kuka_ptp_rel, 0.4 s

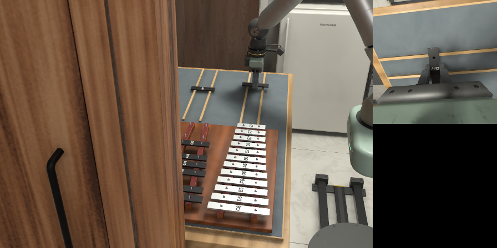R joints 32 30 11 110 -9 41 -18, 482 -194 900, 0 0 -100, -3 100 0, 24. Torso joints 514. Base. Camera 348 1399 1714, 21 -82 -53, -97 -24 -3

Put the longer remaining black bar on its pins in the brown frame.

PTP_REL {A1 -1.87, A2 -5.57, A3 3.33, A4 -2.08, A5 0.64, A6 7.84, A7 4.14}
GRIP(20.7)
